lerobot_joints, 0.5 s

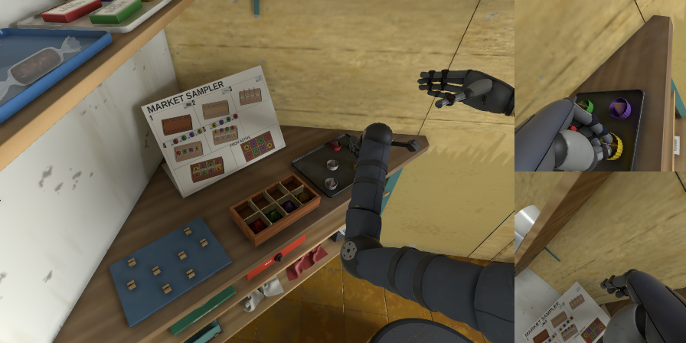R joints 70 27 -58 138 14 -90 145, 489 18 368, 52 84 -19, 85 -53 0, 96, tips 15 -12 123, 21 106 124, 4 106 125, -13 107 122, -28 104 102. L joints 46 11 -42 85 32 -75 5, 620 16 36, 6 3 -100, -80 60 -3, 0, tips 15 -41 125, 24 -54 126, 6 -53 126, -9 -40 63, -21 -39 57. Torso joints 658. Camera 125 591 693, 65 -26 -71, -41 -91 -3
{"right_j1.pos": 70.0, "right_j2.pos": 27.1, "right_j3.pos": -58.5, "right_j4.pos": 137.5, "right_j5.pos": 13.8, "right_j6.pos": -90.4, "right_j7.pos": 145.4, "right_grip.pos": 100, "right_thumb_x.pos": 15.0, "right_thumb_y.pos": -12.0, "right_thumb_z.pos": 123.1, "right_index_x.pos": 21.1, "right_index_y.pos": 105.6, "right_index_z.pos": 124.2, "right_middle_x.pos": 4.0, "right_middle_y.pos": 106.3, "right_middle_z.pos": 125.3, "right_ring_x.pos": -12.5, "right_ring_y.pos": 106.7, "right_ring_z.pos": 121.6, "right_little_x.pos": -28.1, "right_little_y.pos": 104.4, "right_little_z.pos": 102.2, "left_j1.pos": 45.8, "left_j2.pos": 11.4, "left_j3.pos": -41.7, "left_j4.pos": 85.5, "left_j5.pos": 32.0, "left_j6.pos": -74.6, "left_j7.pos": 5.0, "left_grip.pos": 0, "left_thumb_x.pos": 15.2, "left_thumb_y.pos": -41.3, "left_thumb_z.pos": 124.7, "left_index_x.pos": 24.2, "left_index_y.pos": -53.9, "left_index_z.pos": 125.6, "left_middle_x.pos": 6.1, "left_middle_y.pos": -53.0, "left_middle_z.pos": 125.6, "left_ring_x.pos": -9.4, "left_ring_y.pos": -39.9, "left_ring_z.pos": 62.8, "left_little_x.pos": -21.3, "left_little_y.pos": -39.5, "left_little_z.pos": 56.6, "t1.pos": 658.5}

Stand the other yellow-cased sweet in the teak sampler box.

{"right_j1.pos": 70.0, "right_j2.pos": 27.0, "right_j3.pos": -58.5, "right_j4.pos": 137.5, "right_j5.pos": 13.7, "right_j6.pos": -90.4, "right_j7.pos": 145.4, "right_grip.pos": 100, "right_thumb_x.pos": 14.9, "right_thumb_y.pos": -12.0, "right_thumb_z.pos": 123.1, "right_index_x.pos": 21.1, "right_index_y.pos": 105.6, "right_index_z.pos": 124.3, "right_middle_x.pos": 3.9, "right_middle_y.pos": 106.3, "right_middle_z.pos": 125.3, "right_ring_x.pos": -12.6, "right_ring_y.pos": 106.7, "right_ring_z.pos": 121.6, "right_little_x.pos": -28.1, "right_little_y.pos": 104.3, "right_little_z.pos": 102.2, "left_j1.pos": 48.4, "left_j2.pos": 13.7, "left_j3.pos": -38.7, "left_j4.pos": 91.0, "left_j5.pos": 33.0, "left_j6.pos": -81.8, "left_j7.pos": 8.5, "left_grip.pos": 0, "left_thumb_x.pos": 15.5, "left_thumb_y.pos": -45.9, "left_thumb_z.pos": 123.2, "left_index_x.pos": 23.3, "left_index_y.pos": -50.7, "left_index_z.pos": 124.7, "left_middle_x.pos": 6.0, "left_middle_y.pos": -50.5, "left_middle_z.pos": 124.3, "left_ring_x.pos": -10.4, "left_ring_y.pos": -40.8, "left_ring_z.pos": 61.1, "left_little_x.pos": -21.3, "left_little_y.pos": -40.5, "left_little_z.pos": 54.9, "t1.pos": 658.5}
